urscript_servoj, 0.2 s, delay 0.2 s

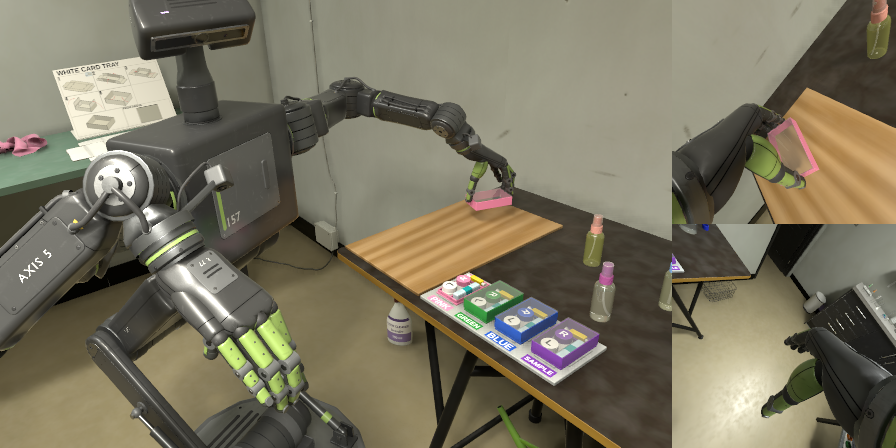R joints 47 75 -12 130 78 -98 43, 379 -327 250, 0 0 -100, 100 0 0, 96, tips 15 -12 123, 21 106 124, 4 106 125, -13 107 122, -28 104 102. L joints 101 104 -107 114 53 -66 63, 360 562 85, 0 0 -100, -71 -70 0, 91, tips 15 7 124, 21 -100 126, 4 -99 125, -12 -98 122, -27 -96 107. Torso joints 299. Base. Camera 709 -628 620, -51 74 -44, 84 53 -8
servoj([0.8192, 1.3057, -0.2096, 2.2772, 1.3527, -1.7176, 0.7419]) # right
rq_move(0) # right
set_thumb([0.015, -0.012, 0.123]) # right
set_index([0.021, 0.106, 0.124]) # right
set_middle([0.004, 0.106, 0.125]) # right
set_ring([-0.013, 0.107, 0.122]) # right
set_little([-0.028, 0.104, 0.102]) # right
servoj([1.7542, 1.8133, -1.8601, 1.9834, 0.9170, -1.1434, 1.1061]) # left
rq_move(12) # left
set_thumb([0.015, 0.007, 0.124]) # left
set_index([0.021, -0.100, 0.126]) # left
set_middle([0.004, -0.099, 0.125]) # left
set_ring([-0.012, -0.098, 0.122]) # left
set_little([-0.027, -0.096, 0.107]) # left
set_torso([0.299])
set_base([0.000, 0.000, 0.0000])

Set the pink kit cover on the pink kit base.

servoj([0.8129, 1.3083, -0.2075, 2.2783, 1.3521, -1.7126, 0.7421]) # right
servoj([1.7598, 1.5152, -1.9081, 2.2526, 0.8341, -1.5214, 1.7127]) # left
rq_move(52) # left
set_thumb([0.015, -0.004, 0.126]) # left
set_index([0.021, -0.096, 0.127]) # left
set_middle([0.004, -0.094, 0.125]) # left
set_ring([-0.013, -0.095, 0.122]) # left
set_little([-0.028, -0.097, 0.106]) # left
